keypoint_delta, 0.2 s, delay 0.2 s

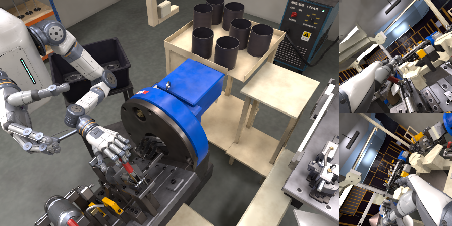R -222 358 319, 100 -9 -4, -3 18 -98, 96, tips 15 -12 123, 21 106 124, 4 106 125, -13 107 122, -28 104 102. L -183 718 416, 51 74 -43, -58 67 47, 0, tips 65 -96 80, 23 -80 105, 5 -85 110, -13 -78 106, -32 -68 91. Camera 1887, -3 75 66, 100 3 0

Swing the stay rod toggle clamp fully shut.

R498499501500500501500499501 L505441512481518518484522516t500500500i500500500m500520491r500500500l499500500
